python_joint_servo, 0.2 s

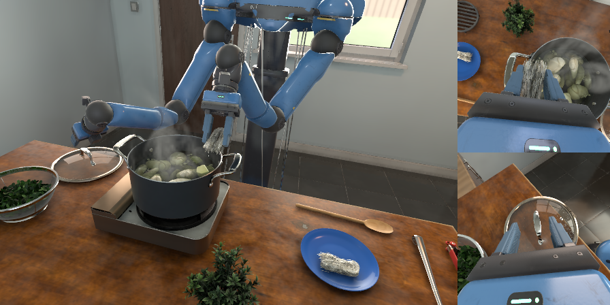R joints 22 36 76 -51 -108 -103, 516 -568 129, -34 -66 -67, -89 45 0, 60. L joints -33 43 99 -23 -109 -160, 637 -44 282, 61 5 -79, 3 -100 -3, 42. Torso joints 568. Camera 1224 124 594, -85 -19 -49, -25 97 6
right.servo_j([0.380, 0.620, 1.322, -0.893, -1.880, -1.797])
right.gripper.move(0.060)
left.servo_j([-0.571, 0.751, 1.726, -0.401, -1.896, -2.793])
left.gripper.move(0.042)
torso.move(0.568)

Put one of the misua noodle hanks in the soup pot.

left.servo_j([-0.617, 0.777, 1.673, -0.312, -1.860, -2.836])
left.gripper.move(0.036)
